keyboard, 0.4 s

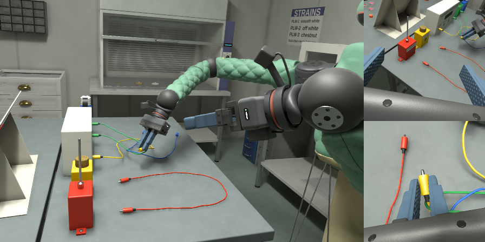R -117 422 1045, -39 78 -49, -78 0 63, 13. L 67 150 524, -69 37 62, 69 7 72, 110. Camera 512, 2 28 96, 100 -7 0

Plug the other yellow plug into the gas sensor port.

R> a10 r6 s20 q14 x13
